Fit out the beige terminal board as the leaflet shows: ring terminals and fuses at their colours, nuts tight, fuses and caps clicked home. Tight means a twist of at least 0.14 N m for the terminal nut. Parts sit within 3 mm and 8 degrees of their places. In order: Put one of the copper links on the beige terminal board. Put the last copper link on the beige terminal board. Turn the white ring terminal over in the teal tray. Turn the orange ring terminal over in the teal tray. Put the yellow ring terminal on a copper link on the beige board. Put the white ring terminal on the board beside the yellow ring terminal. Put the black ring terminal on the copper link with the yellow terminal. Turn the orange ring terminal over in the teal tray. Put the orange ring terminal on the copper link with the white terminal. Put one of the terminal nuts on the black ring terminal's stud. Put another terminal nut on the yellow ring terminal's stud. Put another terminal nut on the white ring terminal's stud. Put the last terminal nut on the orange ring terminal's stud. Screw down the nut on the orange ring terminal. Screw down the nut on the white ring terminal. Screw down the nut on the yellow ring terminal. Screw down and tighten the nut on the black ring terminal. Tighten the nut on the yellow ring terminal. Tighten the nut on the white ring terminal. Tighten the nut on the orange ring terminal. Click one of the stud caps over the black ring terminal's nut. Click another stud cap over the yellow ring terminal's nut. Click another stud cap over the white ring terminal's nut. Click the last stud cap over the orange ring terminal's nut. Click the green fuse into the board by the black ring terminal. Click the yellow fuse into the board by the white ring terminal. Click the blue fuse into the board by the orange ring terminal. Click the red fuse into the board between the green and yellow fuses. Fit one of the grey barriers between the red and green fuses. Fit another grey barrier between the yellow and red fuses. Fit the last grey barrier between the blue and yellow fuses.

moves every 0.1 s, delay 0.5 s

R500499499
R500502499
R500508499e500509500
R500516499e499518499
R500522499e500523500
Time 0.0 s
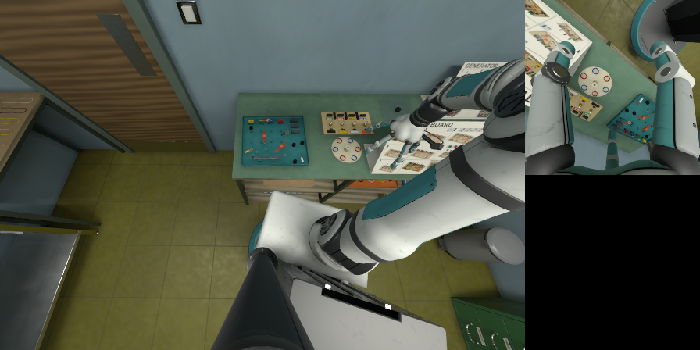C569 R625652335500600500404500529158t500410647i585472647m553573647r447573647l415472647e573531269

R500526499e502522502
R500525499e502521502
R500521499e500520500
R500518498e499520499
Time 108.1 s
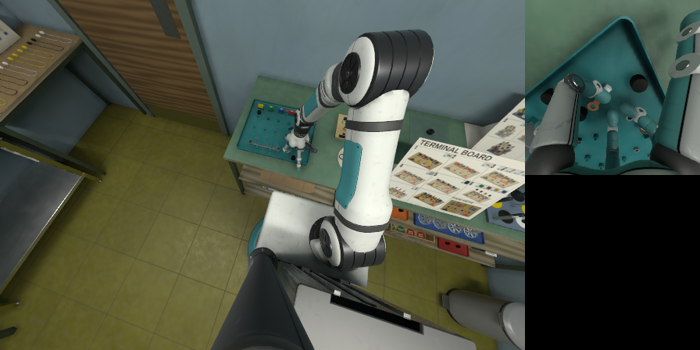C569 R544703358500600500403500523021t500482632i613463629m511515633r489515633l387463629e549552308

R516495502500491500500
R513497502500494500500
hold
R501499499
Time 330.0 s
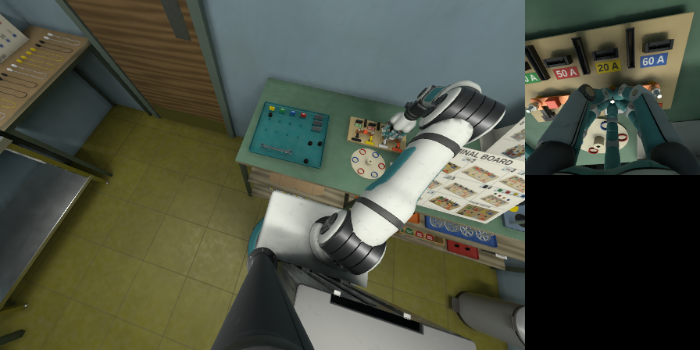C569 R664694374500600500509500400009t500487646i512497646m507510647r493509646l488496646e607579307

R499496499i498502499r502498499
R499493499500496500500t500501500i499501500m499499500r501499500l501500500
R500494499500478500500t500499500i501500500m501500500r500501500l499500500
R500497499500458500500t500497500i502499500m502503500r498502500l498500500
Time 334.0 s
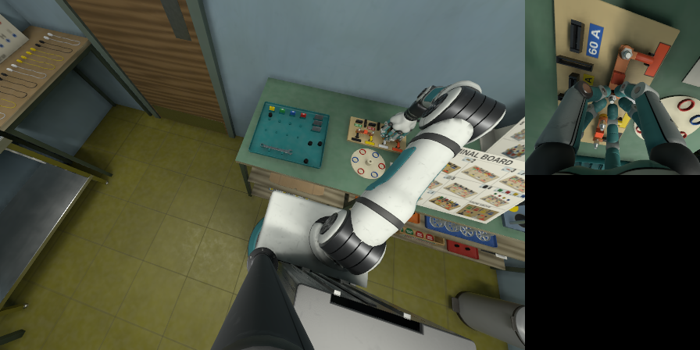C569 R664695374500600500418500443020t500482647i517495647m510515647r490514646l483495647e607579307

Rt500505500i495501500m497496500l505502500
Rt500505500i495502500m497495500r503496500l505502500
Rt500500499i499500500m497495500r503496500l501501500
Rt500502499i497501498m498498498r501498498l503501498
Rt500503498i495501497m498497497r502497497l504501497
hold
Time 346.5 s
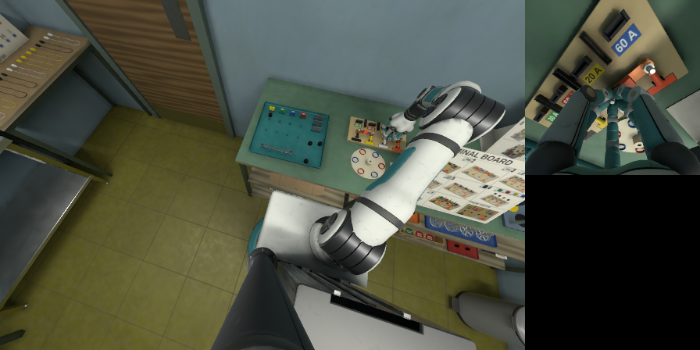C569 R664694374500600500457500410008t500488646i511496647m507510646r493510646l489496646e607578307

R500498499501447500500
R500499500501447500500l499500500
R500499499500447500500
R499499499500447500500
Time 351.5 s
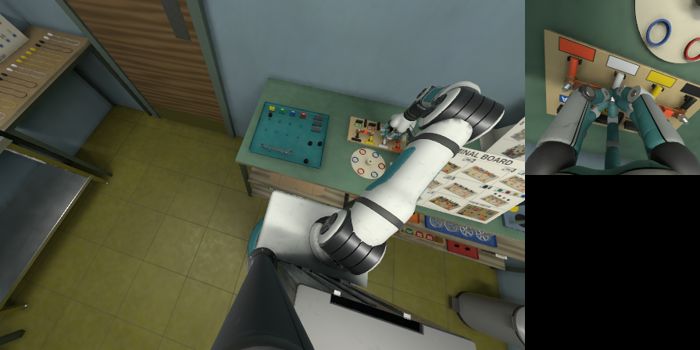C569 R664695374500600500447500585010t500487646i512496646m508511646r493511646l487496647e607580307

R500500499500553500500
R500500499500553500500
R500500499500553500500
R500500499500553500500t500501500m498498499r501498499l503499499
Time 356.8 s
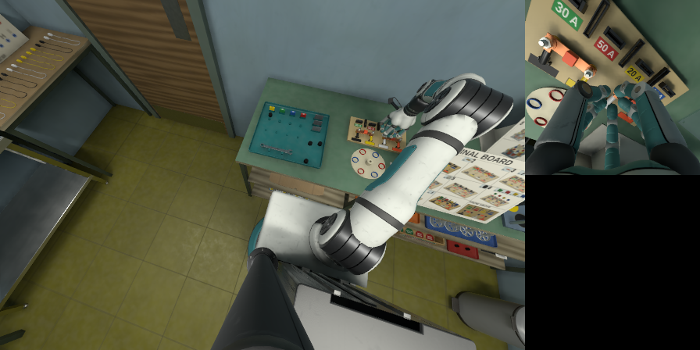C569 R659689375500600500590500457020t500482647i517494646m510514646r489514646l483495646e604574306

R495498500500450500500
R494498501500450500500
R495498501500451500500
R495498501500451500500
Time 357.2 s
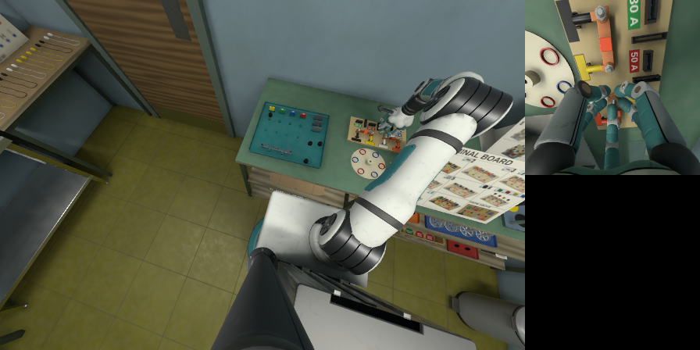C569 R657689376500600500596500529020t500482647i517494646m510515646r489514646l483495646e603574307

R495498501500450500500
R494498500500450500500
R494498500500451500500
R495498501500451500500
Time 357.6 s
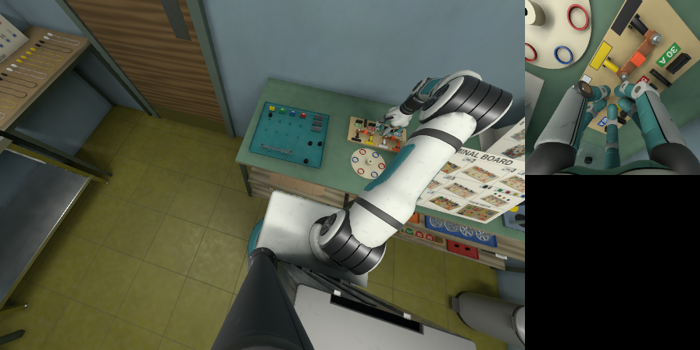C569 R655688376500600500551500586020t500482647i517494646m510515646r489514646l483495646e602573307

R495499501500450500500
R495498501500450500500
R495498501500450500500
R495498501500451500500
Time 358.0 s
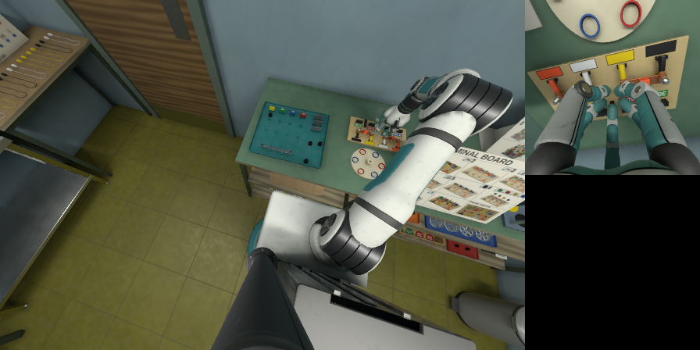C569 R653688377500600500479500598020t500482647i517494646m510515646r489514646l483495646e601572307

R495498500500451500500
R495498500500450500500
R495498500500450500500
R495499501500452500500
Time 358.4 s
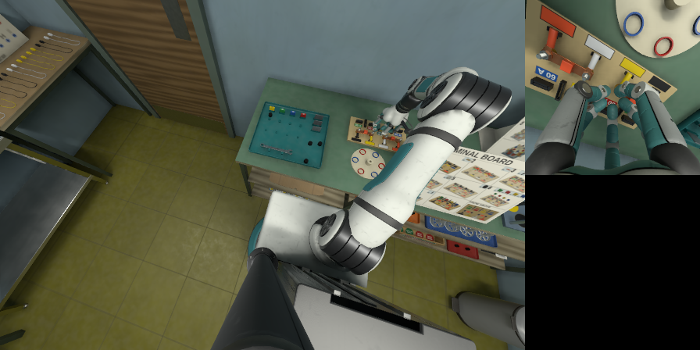C569 R651688378500600500419500558020t500482647i517494646m510515646r489514646l483495646e600571308

R495499501501461500500
R496499500501471500500
R498498499500484500500
hold
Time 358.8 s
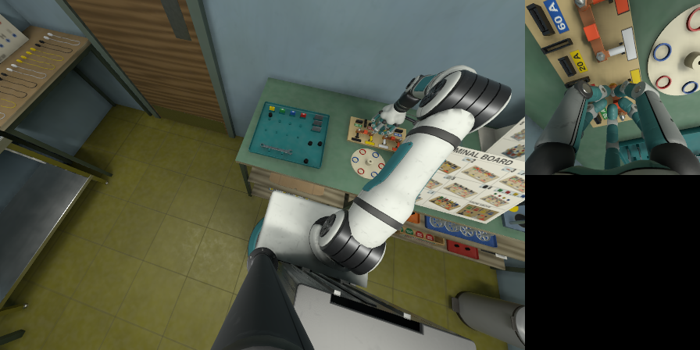C569 R649687378500600500401500488020t500482647i517494646m510515646r489514646l483495646e599570308

hold
R500499499500500500500
hold
R500504499500499500500
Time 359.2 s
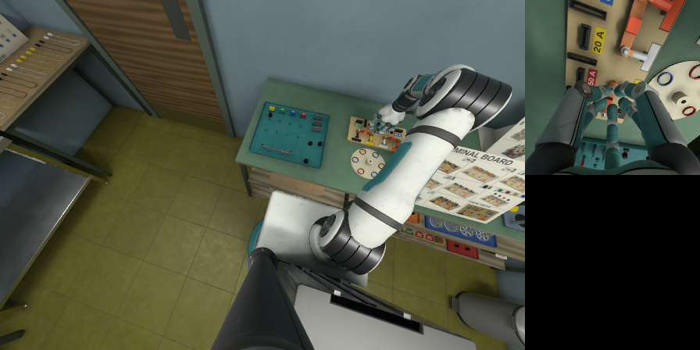C569 R647687379500600500420501440020t500482647i517494646m510515646r489514646l483495646e598569308

R500512499500497501500
R500517499500497501500
R501516499
R500511499
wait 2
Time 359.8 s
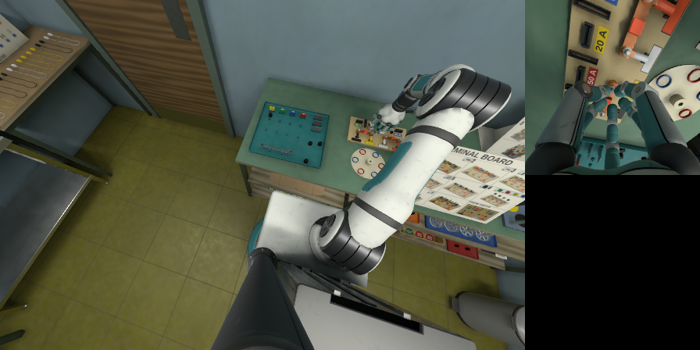C569 R647688379500600500422500438020t500482647i517494646m510515646r489514646l483495646e598570308

hold
hold
Rt500503500i498501500m499497500r502498500l502500500
Rt500505500i496502500m498496500r503497500l504501500
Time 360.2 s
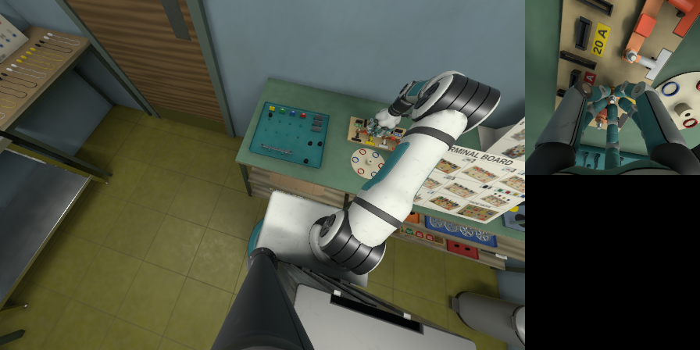C569 R647694379499600500423499436020t500482647i517494646m510515646r489514646l483495646e599574310

Rt500505500m497496500r503497500
Rt500505500i495501500m497496500r503496500l504501500
Rt500502500i495501500m497496500r503496500l504501500
Rt500500499i495501500m500499500r500499500l499500500
Rt500503498i498501498m498497498r502497498l502501498
Rt500504498i497501497m497497497l503501498
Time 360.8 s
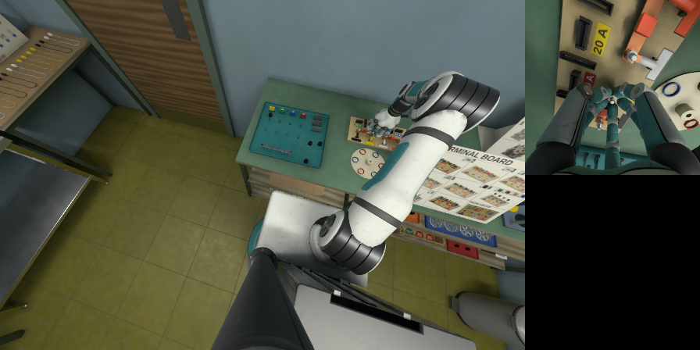C569 R647694379500600500423499436014t500485647i515495647m509512647r491513646l485495646e599574310

R500500499500509500500
R500500499500530500500m498497498
R500499499500546500500i498501499r502497498
R500499499500552500500
R500500499500553499500
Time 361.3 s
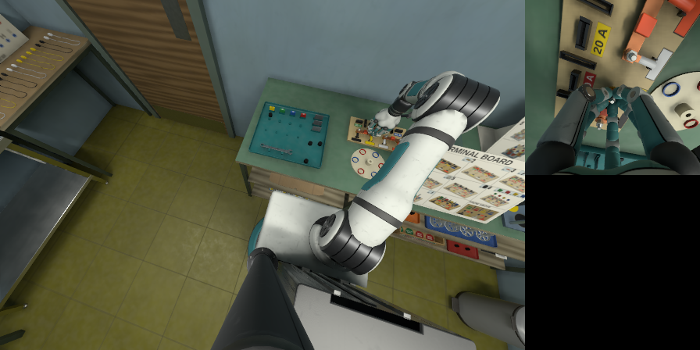C569 R647694379500600500423500436011t500486647i512496647m508510647r492511647l486496647e599574310

R500500499500553499500
R500499499500552500500
R500499499500552500500
R500500499500553500500
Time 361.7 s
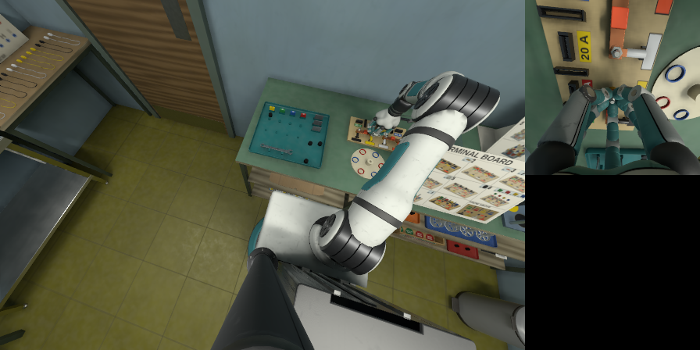C569 R647694379499600500405499469010t500487647i512496646m508510647r493511647l487496646e599574310

R500500499500553500500
R500499499500552500500
R500499499500552500500
R500500499500553500500
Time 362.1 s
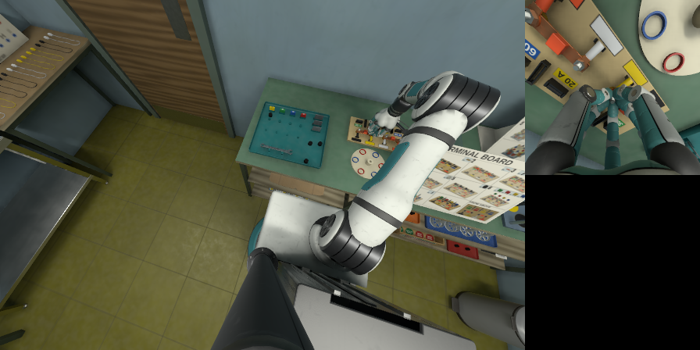C569 R647694379500600500411500545010t500487647i512496646m508510647r493511647l487496646e599574310

R500500499500553500500m496498498r501496498l503499499
R500499499500552500500
R500499499500552500500
R500500499500553500500
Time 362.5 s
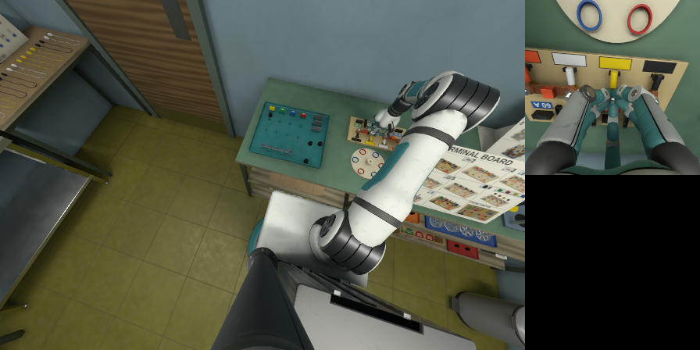C569 R647694379500600500469500595010t500487647i512496646m508510647r493511647l487496646e599574310

R500500499500553500500
R500499499500552500500
R500499499500552499500
R500500499500553499500
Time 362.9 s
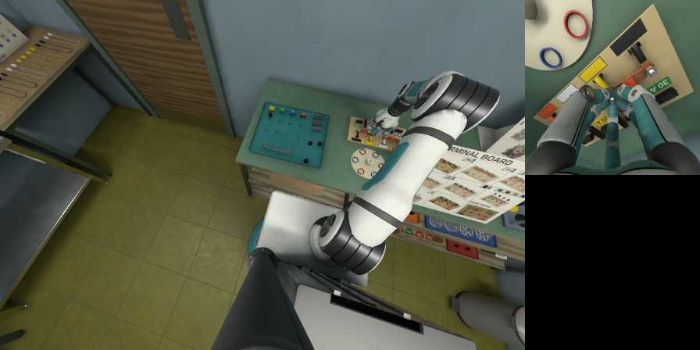C569 R647694379500600500545500589010t500487647i512496646m508510647r493511647l488496646e599574310

R500500499501553500500
R500499499501552500500
R500499499500552500500
R500500499500553500500l502501498
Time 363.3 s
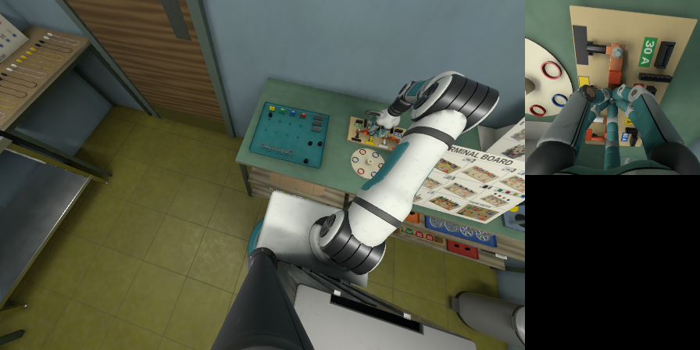C569 R647694379500600499595501531010t500487647i512496646m507510647r493510646l488495646e599574310

R500500499500553500500
R499500499500552500500
R499500499500552500500
R500500499500553500500
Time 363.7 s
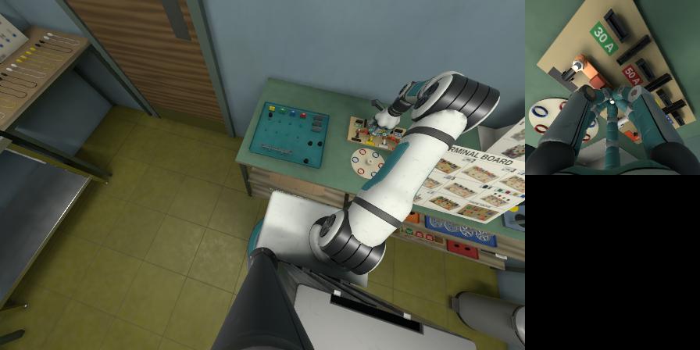C569 R647694379500600500589500455009t500487647i512496646m507510647r492510646l488495646e599574310

R500500499500549500500
R500500499500531500500
Ri498501499m498497499r502497499l502501500
hold
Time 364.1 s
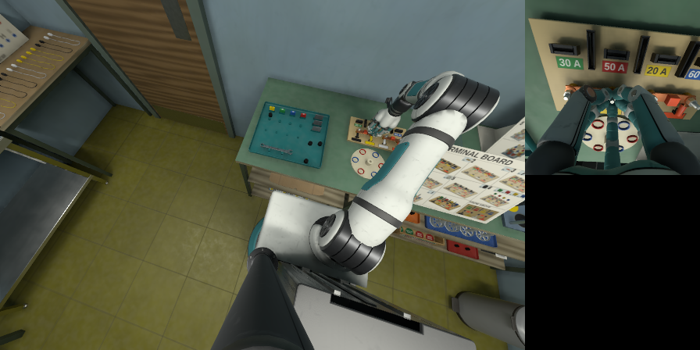C569 R647694379500600500532500405009t500488647i512496646m507510646r492510646l488496645e599574310

hold
R499496499t500501500i499500500m499499499r501499499l501500500
R499494499500496500500t500501500i500501500m500500499r500500499l500500499
R500495499500478499500t500498500i501500500m501502500r499501500l498499500
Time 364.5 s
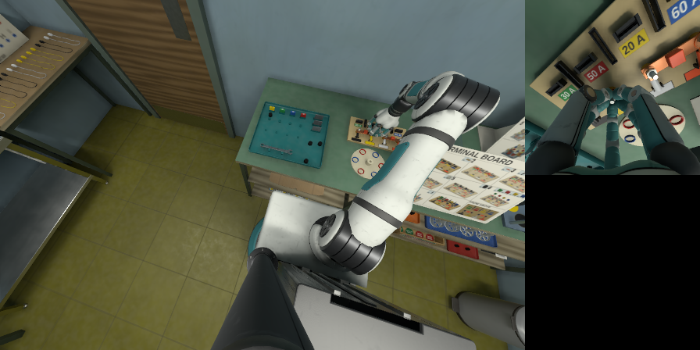C569 R647694379499600500467500405009t500488647i512496646m507510646r492510646l488496645e599574310

R500497499500459500500t500495500i505498500m503505500r497504500l494498500
R500498499500449500500t500495500m503504500r497504500
R500499499500447500500t500496500l497499500
R500499500501447500500l499500501
